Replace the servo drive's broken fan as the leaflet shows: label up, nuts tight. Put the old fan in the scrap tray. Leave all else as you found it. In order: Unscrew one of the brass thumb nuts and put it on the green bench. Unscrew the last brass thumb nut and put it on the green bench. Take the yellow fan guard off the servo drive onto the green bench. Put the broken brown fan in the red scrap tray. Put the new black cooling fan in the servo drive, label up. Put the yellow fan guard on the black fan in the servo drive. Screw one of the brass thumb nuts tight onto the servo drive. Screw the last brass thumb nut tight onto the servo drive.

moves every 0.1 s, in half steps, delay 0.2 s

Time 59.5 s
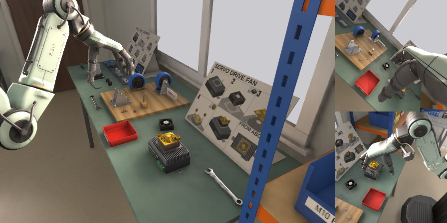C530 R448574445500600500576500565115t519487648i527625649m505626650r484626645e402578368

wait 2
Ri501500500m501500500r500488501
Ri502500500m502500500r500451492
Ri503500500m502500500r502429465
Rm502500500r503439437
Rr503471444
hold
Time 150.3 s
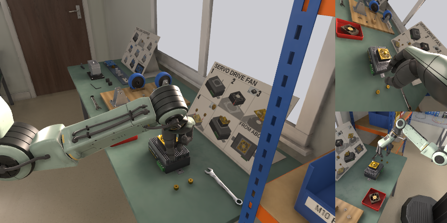C530 R505616389500600501528499596023t520535649i531577650m508577650r487548580e418578345

R508548461498472501500
R506560473500480500500
R502562487499490498500
R500554497
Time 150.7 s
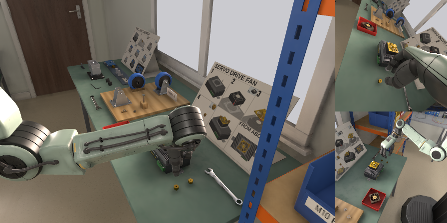C530 R507624380500600501505499600023t520535649i531577650m508577650r487548580e425576343

R500544500
R500528500
R500516500500500500500
hold
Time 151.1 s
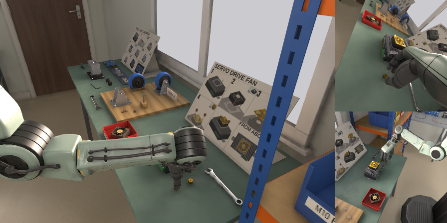C530 R507636379500600500502500600023t520535649i531577650m508577650r487548580e426576342

hold
hold
R498500501
hold
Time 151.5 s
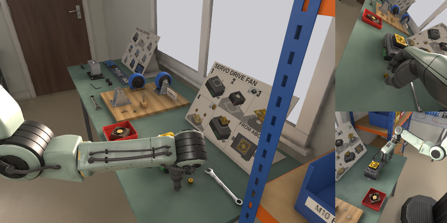C530 R507637379500600500502500600023t520535649i531577650m508577650r487548580e426576342

hold
R499510498
R499518498
R499520498
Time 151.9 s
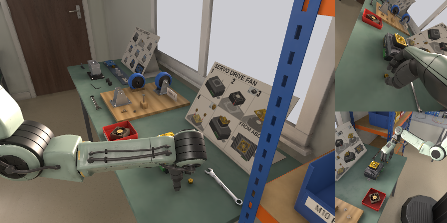C530 R507637379500600500502500600023t520535649i531577650m508577650r487548580e426576342

R500518500
R500512500
R500506500
hold
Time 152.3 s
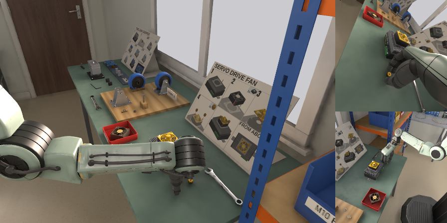C530 R507642379500600500502500600023t520535649i531577650m508577650r487548580e426576342

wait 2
Rt500504500i500496500m500497500
Rt500506500i500495500m500495500
Ri500495500m500495500
Rt500506500i500495500m500495500
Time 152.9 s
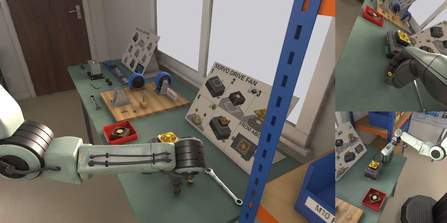C530 R507642379500600500502500600020t520536649i531576650m508576650r487548580e426576342

Rt500505500i500495500m500495500
Rt500505500i500495500m500495500
Rt500501500m500495500
Rt500503499i500498499m500499499
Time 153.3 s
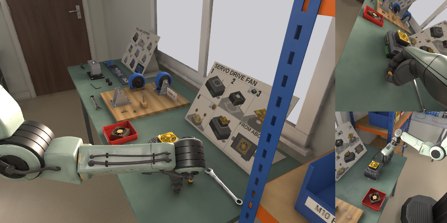C530 R507642379500600500502500600008t520542649i531570650m508570650r487548580e426576342

Rt500507498i499497499m500498499r500500499
Rt501512496i499496498m500497498r500500496
Rt501512496i499495498m500496498
Rm500495498r500500496
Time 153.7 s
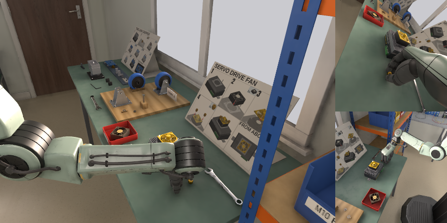C530 R507642379500600500502500600006t519544649i531569650m508569650r487548579e426576342

Ri499493498r500500497
Rr500500497
Rr500500497
Ri498494498r500501497
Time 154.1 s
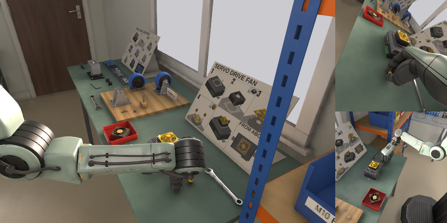C530 R507642379500600500502500600005t520545648i531568650m509569650r487548574e426576342

hold
Rr500501497
hold
R498490501
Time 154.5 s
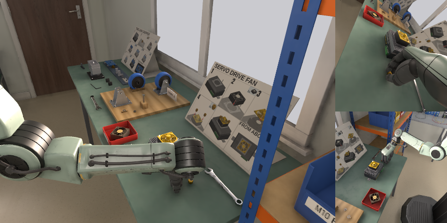C530 R507642379500600500502500600005t520544648i531568650m509568650r487549571e426576342

R498474501r500501498
R500452500
R500430500
R498416507m499494497r500501499
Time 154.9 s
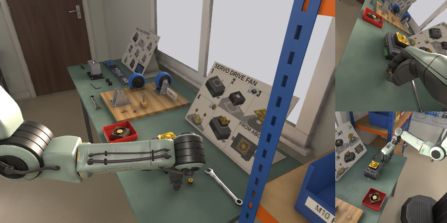C530 R507638379500600500502500600005t520544648i531568650m509568650r487550568e426576342

R493412522
R484424546
R475446572
R468466589
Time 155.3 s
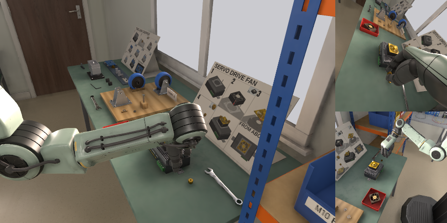C530 R506620382501600500502500600004t520544649i531568650m508568649r487551567e425576343

R466480595
R466486595
R468486591
R472492580
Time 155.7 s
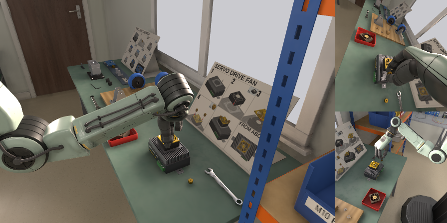C530 R499613402500600499502501600004t520544649i531568650m508568649r487551567e423577348

R476504566
R484516546
R493528522
R498526507
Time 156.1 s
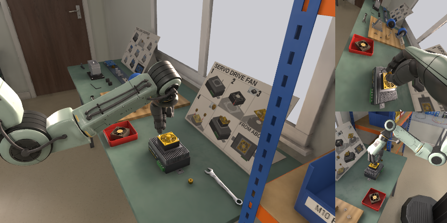C530 R493612418500600499502501600004t520544648i531568650m508568649r487551567e422576354

R500516500
R500506500
hold
hold
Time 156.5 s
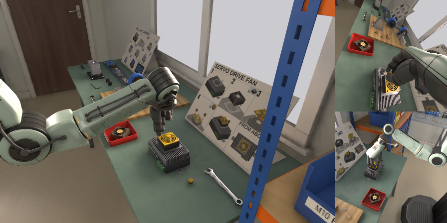C530 R492617420500600500502500600004t520544648i531568650m508568649r487551567e420577354

hold
R499502496
R500504494
R500506497
R500506500
